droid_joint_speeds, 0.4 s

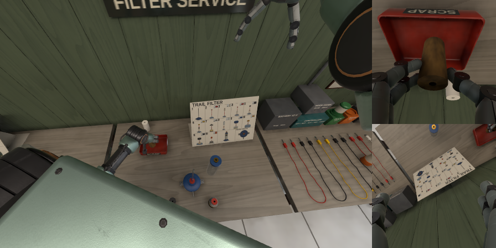R joints 111 -20 5 8 -115 -68, 622 -20 670, 0 0 -100, 0 100 0, 126, tips 0 -75 146, 12 74 147, -12 74 147. L joints -13 23 101 11 -65 -61, 440 385 110, 38 15 -91, -38 93 -1, 32, tips 0 25 145, 12 -25 146, -12 -24 146. Torso joints 894. Base. Camera 122 29 865, 54 21 -81, 37 -93 0

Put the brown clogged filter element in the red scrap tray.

[0.01, 0.00, -0.02, 0.00, 0.01, 0.00, 0.00, 0.000, 0.000, 0.000, 0.000, 0.000, 0.000, 0.000, 0.000, 0.000, 0.04, -0.11, -0.27, -0.07, 0.22, -0.07, 0.87, 0.000, 0.000, 0.000, 0.000, 0.000, 0.000, 0.000, 0.000, 0.000, 0.000, 0.000, 0.000, 0.000]
